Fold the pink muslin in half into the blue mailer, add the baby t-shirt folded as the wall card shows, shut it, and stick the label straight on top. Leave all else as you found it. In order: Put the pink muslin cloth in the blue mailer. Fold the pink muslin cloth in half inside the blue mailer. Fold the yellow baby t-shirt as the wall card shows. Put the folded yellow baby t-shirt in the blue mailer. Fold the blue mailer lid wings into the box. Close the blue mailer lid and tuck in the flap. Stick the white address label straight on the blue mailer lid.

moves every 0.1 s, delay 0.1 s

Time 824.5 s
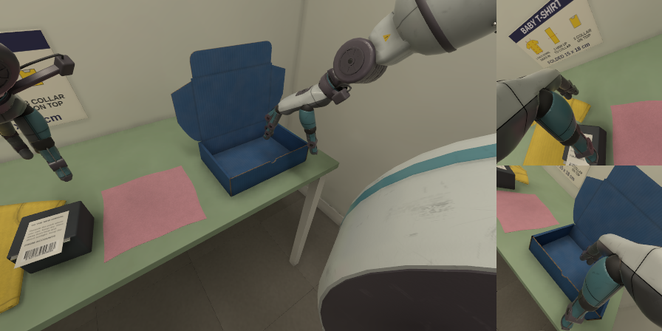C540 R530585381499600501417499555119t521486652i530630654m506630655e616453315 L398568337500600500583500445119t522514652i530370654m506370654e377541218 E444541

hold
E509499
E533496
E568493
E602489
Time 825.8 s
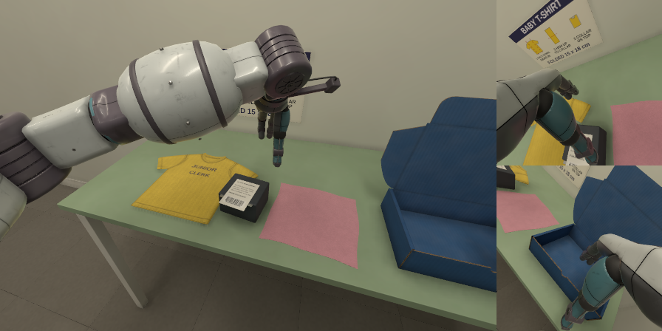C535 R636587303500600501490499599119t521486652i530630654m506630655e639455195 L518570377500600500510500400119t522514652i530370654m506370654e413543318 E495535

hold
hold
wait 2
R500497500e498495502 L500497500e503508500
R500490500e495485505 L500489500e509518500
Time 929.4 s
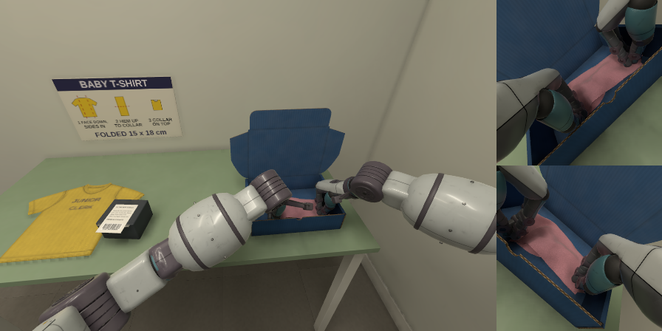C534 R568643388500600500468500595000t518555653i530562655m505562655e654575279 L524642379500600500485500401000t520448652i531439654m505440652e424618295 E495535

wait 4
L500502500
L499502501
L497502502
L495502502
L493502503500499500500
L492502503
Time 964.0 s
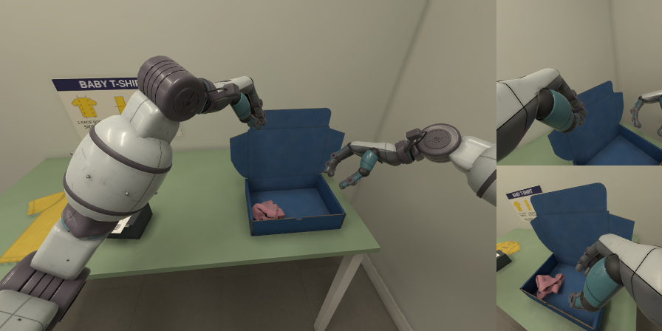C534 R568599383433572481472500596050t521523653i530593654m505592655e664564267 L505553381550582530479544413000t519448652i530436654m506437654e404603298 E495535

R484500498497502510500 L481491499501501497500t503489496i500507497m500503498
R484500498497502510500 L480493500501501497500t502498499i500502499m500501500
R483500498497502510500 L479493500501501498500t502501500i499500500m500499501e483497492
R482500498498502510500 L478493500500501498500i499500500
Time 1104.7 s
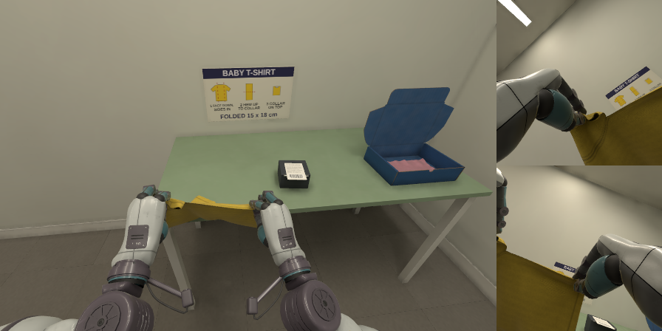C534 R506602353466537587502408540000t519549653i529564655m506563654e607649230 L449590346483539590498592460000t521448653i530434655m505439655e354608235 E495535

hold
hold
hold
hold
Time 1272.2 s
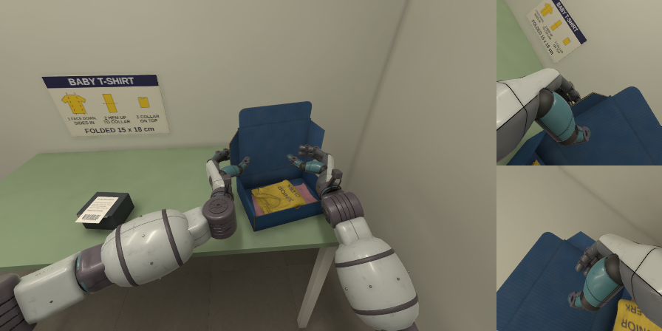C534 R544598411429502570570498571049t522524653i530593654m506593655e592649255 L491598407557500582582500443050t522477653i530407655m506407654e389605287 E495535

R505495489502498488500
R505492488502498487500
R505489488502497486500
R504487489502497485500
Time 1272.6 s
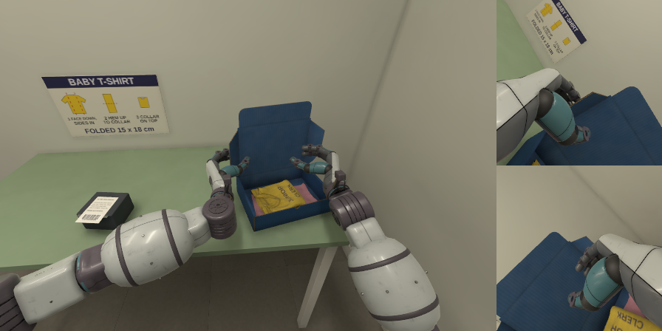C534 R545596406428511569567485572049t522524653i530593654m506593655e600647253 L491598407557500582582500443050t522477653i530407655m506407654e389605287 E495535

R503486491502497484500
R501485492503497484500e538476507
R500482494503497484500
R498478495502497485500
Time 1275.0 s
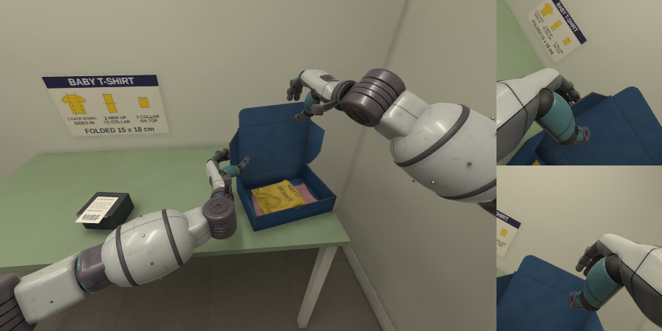C534 R536553411478577560478437574049t522524653i530593654m506593655e639576297 L491598407557500582582500443050t522477653i530407655m506407654e389605287 E495535

R487495529488499493500
R487495535486500495500
R487496537486500495500e465477536
R489499531486500496500e469477530
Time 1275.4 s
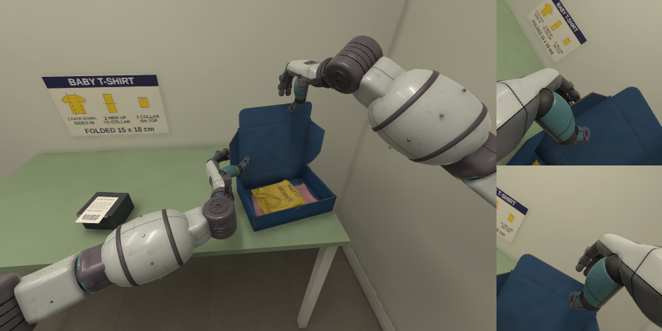C534 R530552423485589544472454584049t522524653i530593654m506593655e626567312 L491598407557500583583500443050t522477653i530407655m506407654e389605287 E495535

R492503523488500496500
R495515515492501497500
R497526509495501498500
R499529505496500499500
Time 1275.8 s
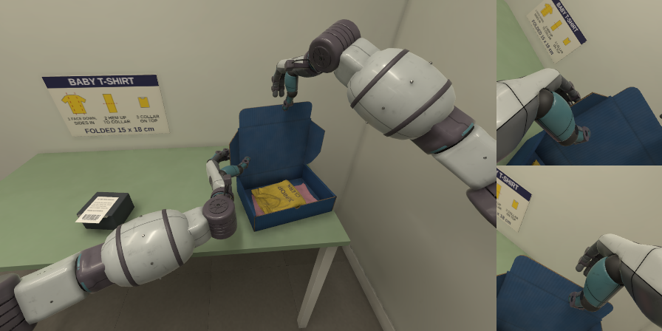C534 R528558430490594531470467590049t522524653i530593654m506593655e618564318 L491598407557500582582500443050t522477653i530407655m506407654e389605287 E495535

R500523503
R500512501499500500500
hold
hold
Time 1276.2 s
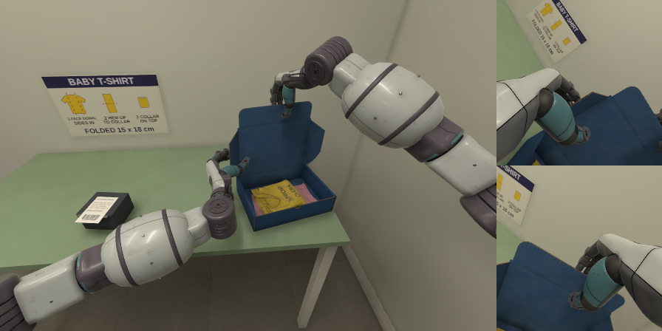C534 R528564431490595529470469590049t522524653i530593654m506593655e618566318 L491598407557500582582500443050t522477653i530407655m506407654e389605287 E495535

hold
R500501500t500501500i500499500m500498500
Rt500505500i500495500m500495500
Rm500495500
R500499499i500496500m500495500
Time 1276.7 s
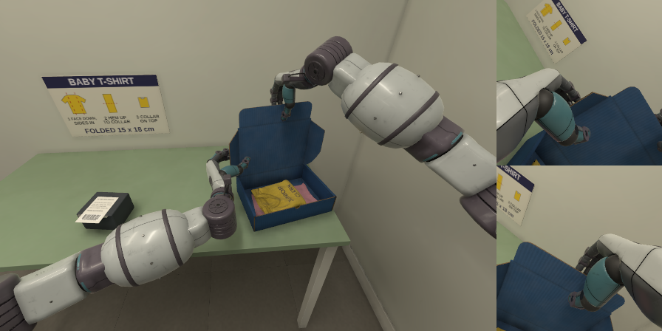C534 R528564431490595529470469590046t522525653i530591654m506591655e618566318 L491598407557500582582500443050t522477653i530407655m506407654e389605287 E495535

Rt499504500i500496500m500495500
R500500499i500496500m500495500
R500501500500501500500t500504500i500496500m500495500
Rt500504500i500496500m500495500
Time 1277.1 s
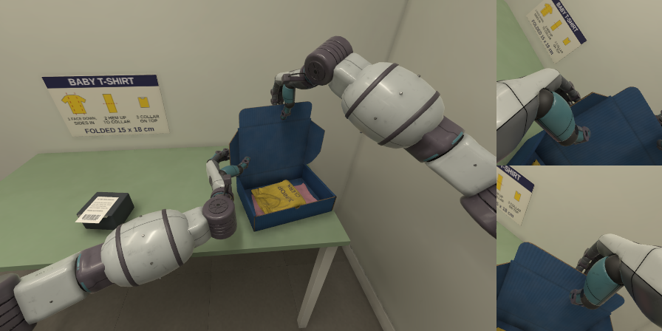C534 R528564430490595529470469590034t521530653i530585654m506583655e618566318 L491598407557500582582500443050t522477653i530407655m506407654e389605287 E495535

R500500499t500504500i500496500m500495500
Rt500504500i500496500m500494500
Rt500504500i500495500m500494500
Rt500504500i500495500m500494500
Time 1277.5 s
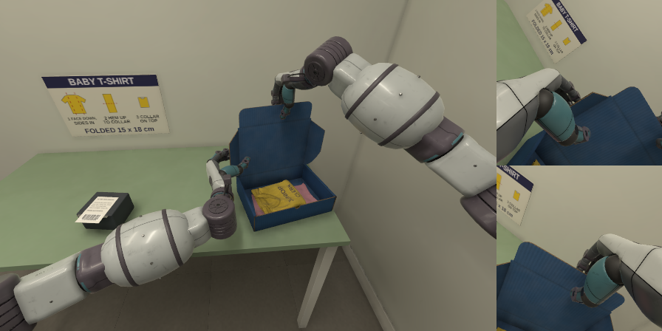C534 R528564430490595529471469591023t521535653i530580654m506577655e618566318 L491598407557500582582500443050t522477653i530407655m506407654e389605287 E495535

Rt500504500i500495500m500494500
Rt500504500i500495500m500494500
R500500499t500505500i500495500m500494499
Rt500505500i500495500m500494499
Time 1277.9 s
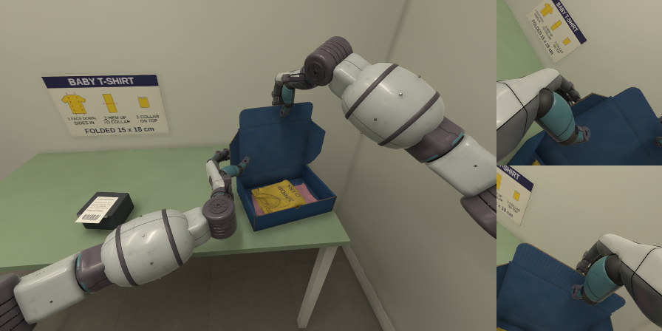C534 R528564430490595529471469591012t522540653i530574655m506570655e618566318 L491598407557500582582500443050t522477653i530407655m506407654e389605287 E495535

Rt500505500i500495500
Rt500505500i500495500
Rt499500500i500495500m500501500
Rt500506498i500497499m500498499
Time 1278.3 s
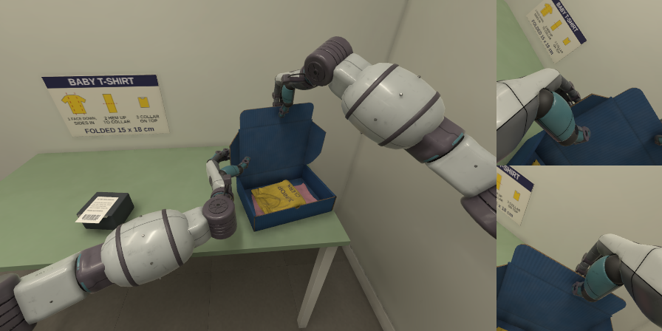C534 R528564430490595529471469591002t522544654i530568655m506566655e618567318 L491598407557500582582500443050t522477653i530407655m506407654e389605287 E495535

R500500500501500500500t501517494i499491496m500493497
R501500499503500500500t503527489i499485492m501489495
R501500497505500501500t503528488i499484492m501489494
R502500496508500503500i500484492m501489494
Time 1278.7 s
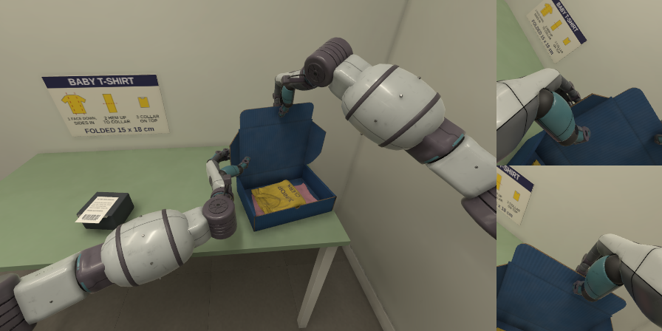C534 R528564430490595531470468590000t521547653i529565654m506565654e619567317 L491598407557500582582500443050t522477653i530407655m506407654e389605287 E495535

R502500495510500503500e514511487
R502502494512500504500e516513485
R502502494513500504500
R503504493514500505500
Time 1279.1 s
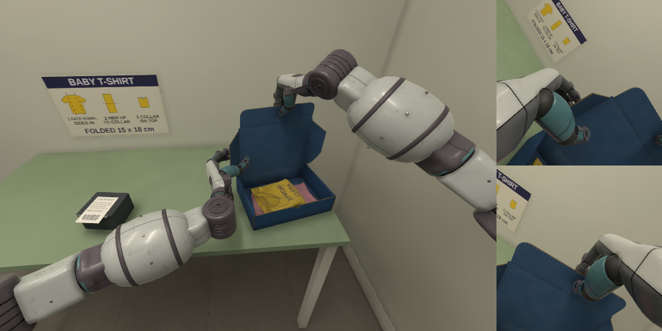C534 R529564428486588545472453584000t522548652i530565654m506565654e625573311 L491597407557500582582500443050t522477653i530407655m506407654e389605287 E495535

R502502493514500505500
R502504493514500505500
R502504493514500504500
R502506493513500504500
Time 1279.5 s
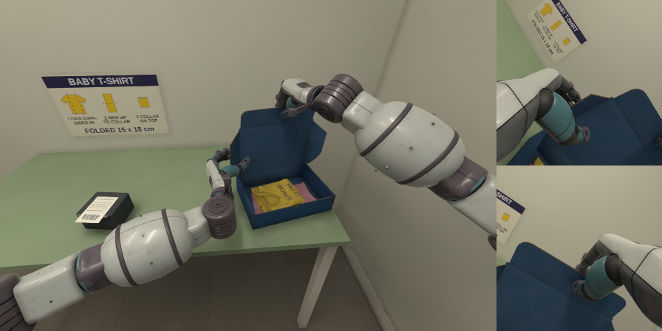C534 R529564426481578559475438574000t522548652i531566654m506566654e629580305 L491597407557500582582500443050t522477653i530407655m506407654e389605287 E495535

R502505493512500504500t503526490i498482492m501487494
R502504495510500504500
R501503497507500503500
R500502499504500502500
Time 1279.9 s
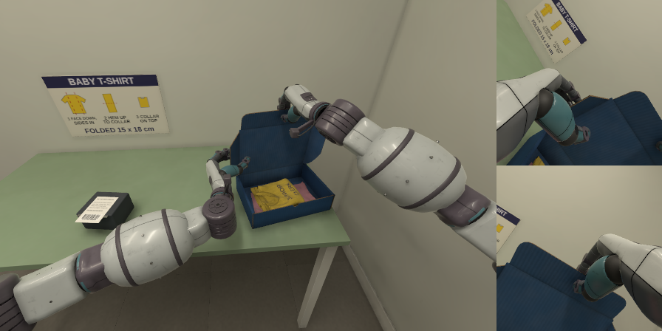C534 R530566424477567571479426564000t521548652i528567654m505566655e631589299 L491597407557500582582500443050t522477653i530407655m506407654e389605287 E495535

hold
hold
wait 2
Rt505525490m502486493
R500501502
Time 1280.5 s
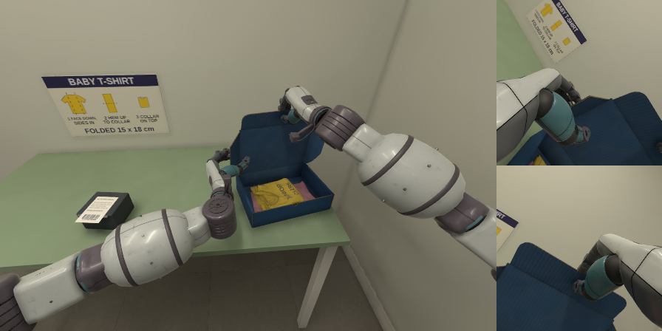C534 R530566424477565572480424562000t520548652i527567654m505566655e631592298 L491597407557500582582500443050t522477653i530407655m506407654e389605287 E495535

hold
hold
hold
R500502501502500501500
R500503501503500501500m500485492
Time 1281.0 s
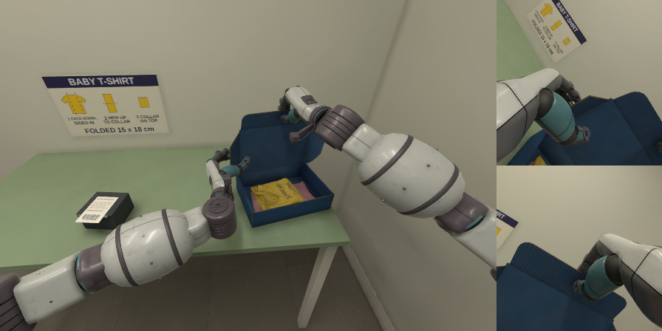C534 R530566424477565572480424562000t521548652i527567654m507566655e630592298 L491597407557500582582500443050t522477653i530407655m506407654e389605287 E495535

R500504500504500501500
R500506500505500502500e498512493
R500508501506500503500
R500509501507500503500
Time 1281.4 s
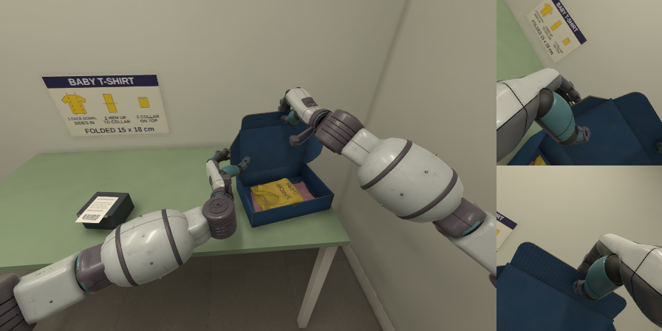C534 R530567424476561576481420558000t521548652i527567654m507566655e630596296 L491597407557500582582500443050t522477653i530407655m506407654e389605287 E495535

R500510502507500503500
R500511502507500502500
R500512503506500502500
R500512503506500502500
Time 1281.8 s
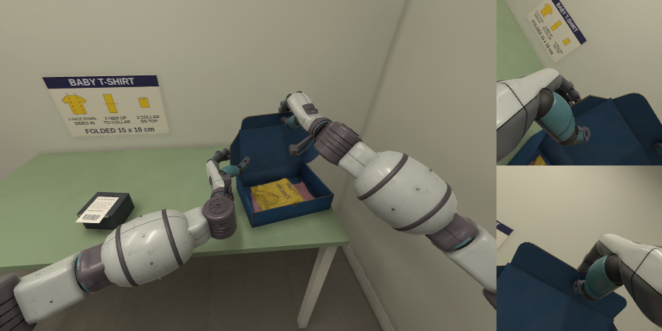C534 R530568424474552581483415550000t521549652i527567654m507566655e627603292 L491597407557500582582501443050t522477653i530407655m506406654e389605288 E495535

R499511503505500503500
R499511503504500502500m500484491
Lm500501501
R500509504
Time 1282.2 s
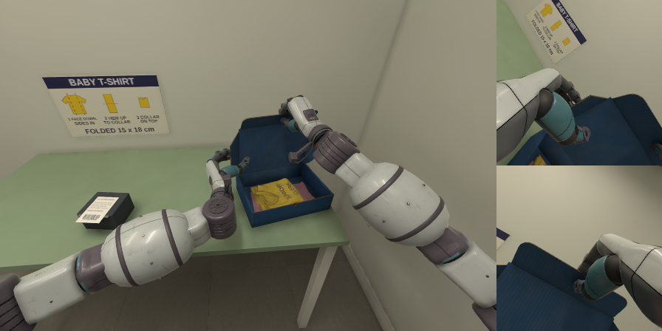C534 R530569424472546584485411544000t520549652i527567654m503566655e624609290 L491597407557500582582501443050t522477653i530407655m506406654e389605288 E495535

Rt506523491i502481492m505486492
hold
Lm500501499
Rt504522491m502484491
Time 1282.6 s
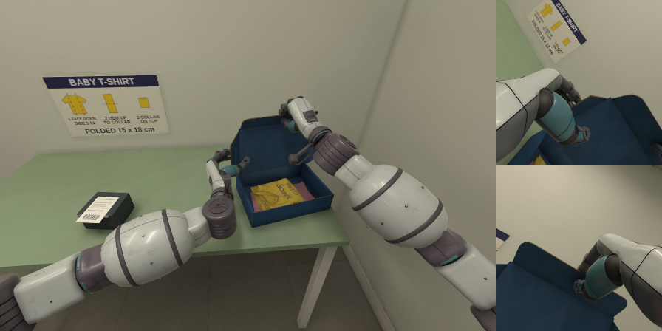C534 R530569424472546584485411543000t521550652i528567654m505567655e624610290 L491597407557500582582501443050t522477653i530407655m506406655e389605288 E495535

Lm500501499
R499508503500501501500
R499509503502501501500
R499511504503500502500
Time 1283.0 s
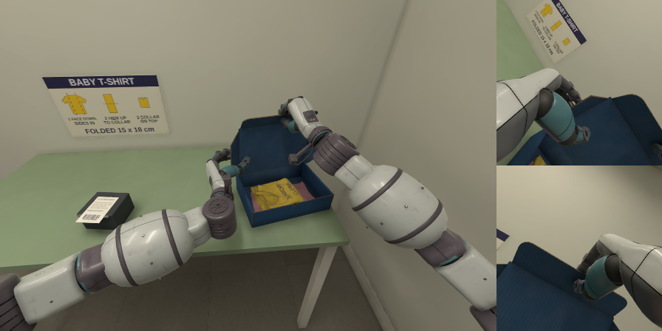C534 R530569424472545585486411543000t521550652i528567654m504567655e623612289 L491597407557500582582501443050t522477653i530407655m506407654e389605288 E495535

R499514504505500502500
R499515504506501503500
R499516504506501503500t504525489m502488494
R499516504506501503500
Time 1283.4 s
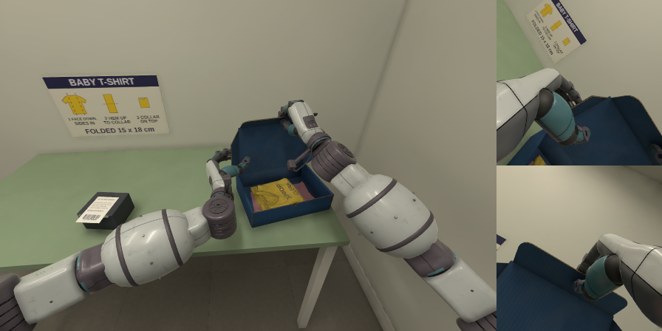C534 R530570424471538588488408536000t521550652i528567654m504567655e618619286 L491597407557500582582501443050t522477653i530407655m506407654e389605288 E495535

R499515504507500503500
R499516503507500503500
R499514503507501503500 Lm500501500
R500515503507501503500
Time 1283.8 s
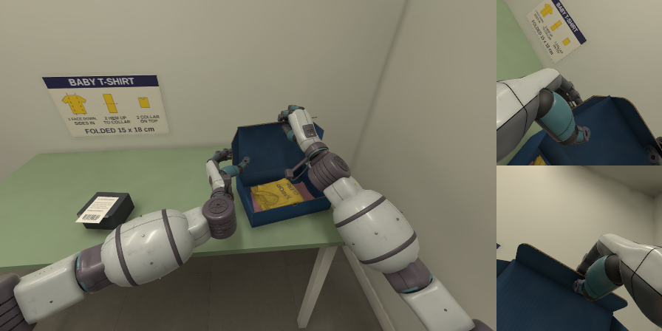C534 R530573424470526592492404525000t521550652i528567654m505567655e601634279 L491597407557500582582501443050t522477653i530407655m506407654e389605288 E495535

R499514504508501503500 Li499500500
R500515503507501503500
R500515503507501503500
R500514503506500502500
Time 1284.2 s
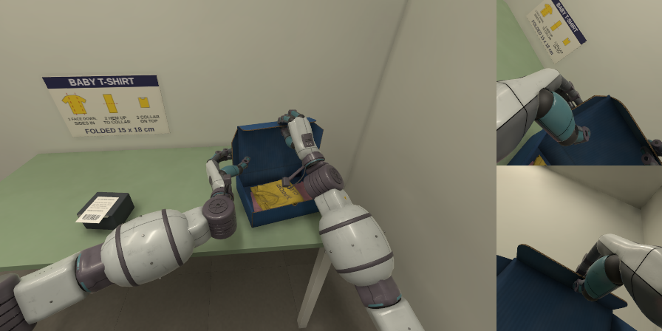C534 R530576424469516594496401515000t521549652i528567654m505567655e585643274 L491597407557500582582501443050t522477653i529407655m506407654e389605287 E495535

R500512503504500502500
R500510503503501502500e468507495 Li501501500
Re477505496 Lm501501500
hold
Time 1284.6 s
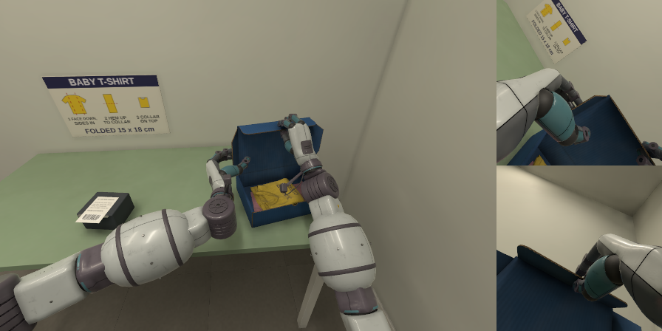C534 R530578424469507595498400507000t521549652i528566654m505567655e569648271 L491597407557500582582501443050t522477653i529407655m506407654e389605287 E495535

hold
Lm500501500
Rt503521491i500486494m501490495
R501507502t501508497i500495498m501496498 Lm499501500
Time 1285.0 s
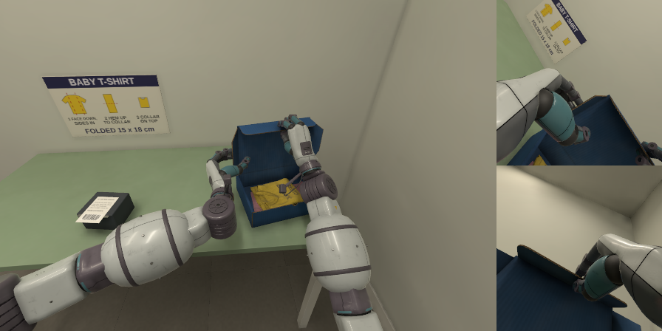C534 R530578424470506595499400506000t521549652i528566654m505567655e566648271 L491597407557500582582500443050t522477653i530407655m507407655e389605287 E495535

R501508502t500499500i500501500m500501500
R501509502499499500500
R501509502t500499500
R501510502t500499500i500499499m500499499
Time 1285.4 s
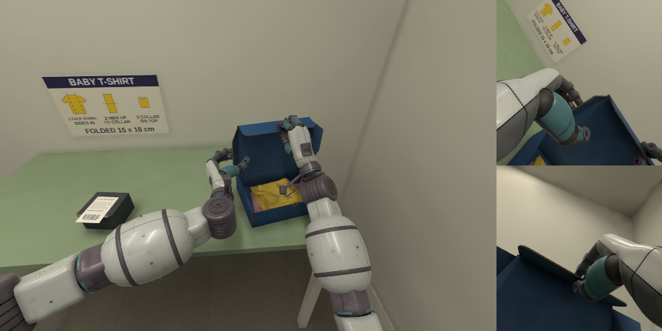C534 R530580424469506595498400506003t521548652i528570655m505571656e566648270 L491597407557500582582500443049t522477653i530407655m506407655e389605287 E495535

R501510502t500497500i500500499m500500499 Lm500500499
R501510502t500493500i500504499m500505498
R501510502t500490501i501508499m501509498
R500510502500500500500t500489501i501510499m501512498
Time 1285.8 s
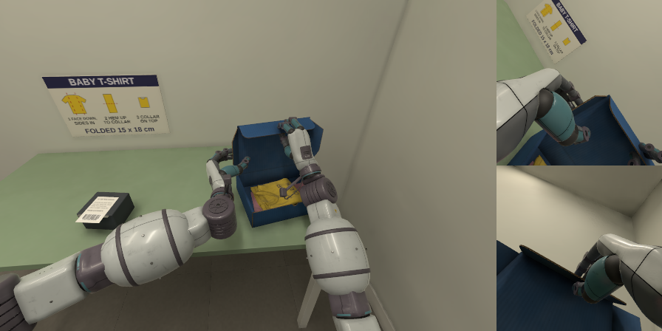C534 R530583424469506595498400506017t521541652i529578655m505579655e565649269 L491597407557500582582500443049t522477653i530407655m506407654e389605287 E495535

R500509503i502508499m502508498 Lm500500501
R500508503
R500507503t501499500m501499498 Li499500500
R499507503i501497500m500496499
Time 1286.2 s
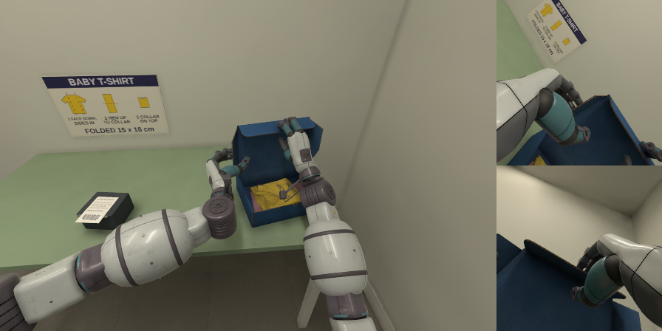C534 R530585425469506595498400505034t521534653i530589654m507589654e563649269 L491597407557500582582500443050t522477653i530407655m506407655e389605287 E495535

R499507503i500495500m500494499
Ri500493500m500492499
Ri500492499m500491499
Ri500492499m500491499
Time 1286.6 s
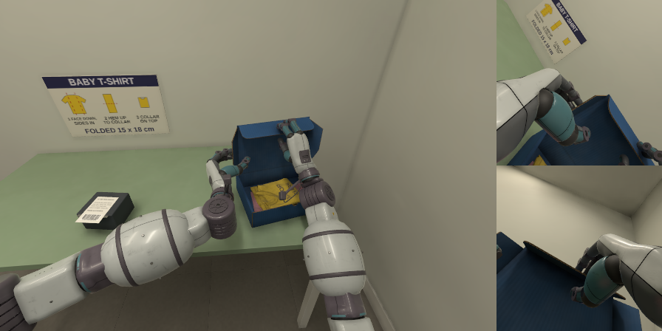C534 R530586425469506595498400505032t521534653i531587655m507587654e562649269 L491597407557500582582500443050t522477653i529407655m506407655e389605287 E495535

Ri499493499m499492499
Ri499494500m499492499 Li501501500
Ri499494500 Lm500500499
R500504502m500493498
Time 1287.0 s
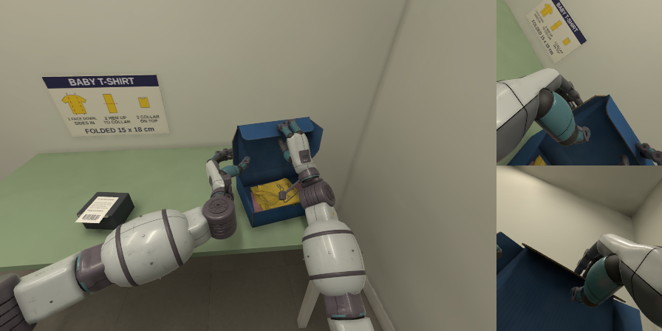C534 R530586425469506595498400505028t521534653i530583655m506583655e562649269 L491597407557500582582500443050t522477653i530407655m506407655e389605287 E495535

hold
Ri500496499
hold
Rm501493498 Li499500500m500500501
R500500501 L498501499
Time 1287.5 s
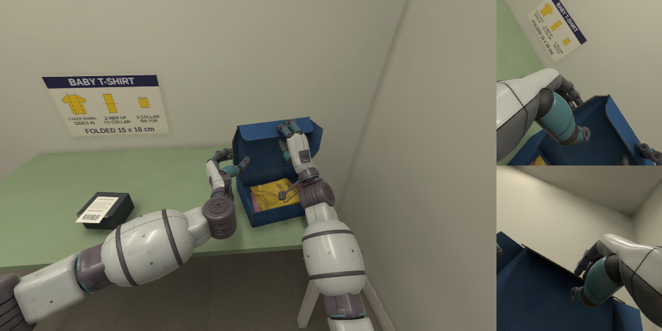C534 R530586425469506595498400505027t522535653i530581655m505582655e562649269 L491597407557500582582500443050t522477653i530407655m506407654e389605287 E495535

R500496500i500497498 L496501498
R501492498m500494498 L493500495
R502491495m500496498 L491500493
R503493489i501500500 L489500489
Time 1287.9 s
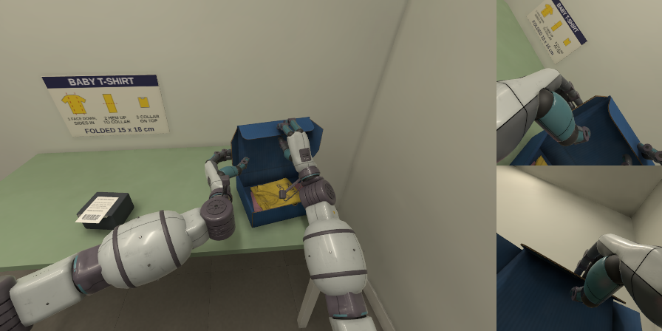C534 R530583424469506595498400506024t522535653i530579653m506579654e565649269 L489597405557500582582500443050t522477653i529407655m506407655e386605285 E495535

R505495483m500498499 L488500486i501500500e485496490
R507498479499499500500i500501501m500499500 L487500485
R508498478i500502501m500500499 L487500485
R510499480498498500500m499500500 L487501484
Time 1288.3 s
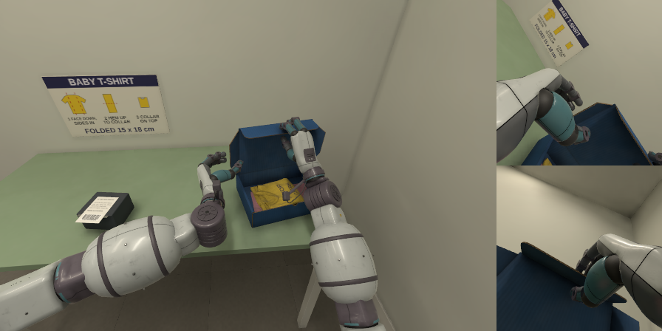C534 R532581417468507595498400506025t522535653i530580654m506579654e573651263 L484597399557500582582500443050t522477653i530407655m506407655e380604280 E495535

R511498481496497499500i500501500 L487500484
R512498482496496498500m499500500 L486499484
R513499482496496498500m501500500 L487498484
R513499484496496499500m501500500 L487498484
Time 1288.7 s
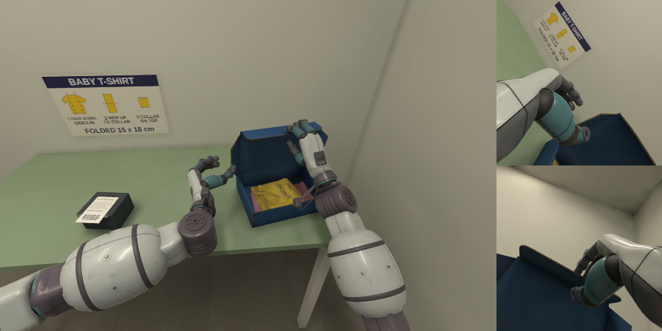C534 R536581410465511593496401511026t522535653i530581654m505581654e588649260 L479597393557500582582500443050t522477653i530407655m506407655e375604276 E495535

R512499486496496499500 L487499486e486494489
R510499490497497499500m500501500 L489499489
R508500493498498499500 L493498492
R504500496 L497500495
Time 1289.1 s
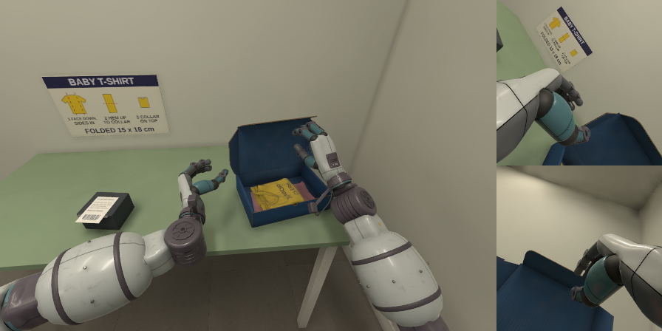C534 R541580404461517590494401516027t522535653i530582654m506581654e607643256 L473596387557500582582501443050t522477653i530407655m506407655e369601270 E495535

R501500499499499500500
R500500500
L500500501
hold
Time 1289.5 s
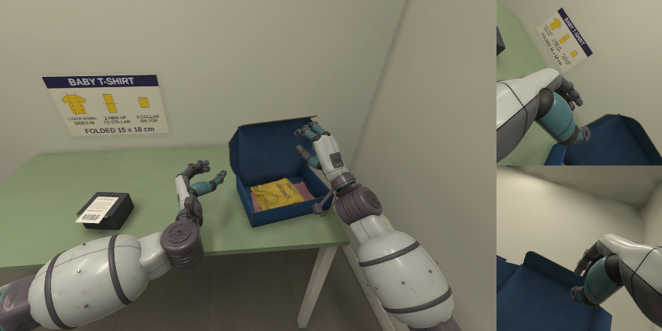C534 R542580403460518590493402517027t522535653i530582654m506582654e609642255 L473596386557500582582501443050t522477653i530407655m506407655e369601270 E495535

hold
hold
R501500500
hold
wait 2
